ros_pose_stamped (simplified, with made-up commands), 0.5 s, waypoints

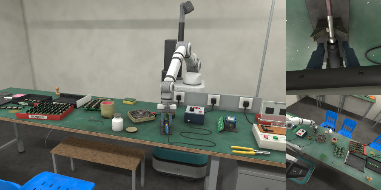R -50 -713 35, 4 -22 -98, 98 21 0, 34. Base. Camera 120 -1837 569, -26 92 -30, 96 27 0
pose: {position: {x: -0.0495, y: -0.7131, z: 0.0346}, orientation: {x: 0.624, y: 0.773, z: -0.071, w: 0.086}}
gripper: {position: 0.0344}
base: {forward: 0.0000, left: 0.0000, turn_left: 0.000}

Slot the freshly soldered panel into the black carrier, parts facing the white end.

pose: {position: {x: -0.0411, y: -0.7000, z: 0.0786}, orientation: {x: 0.625, y: 0.772, z: -0.076, w: 0.081}}
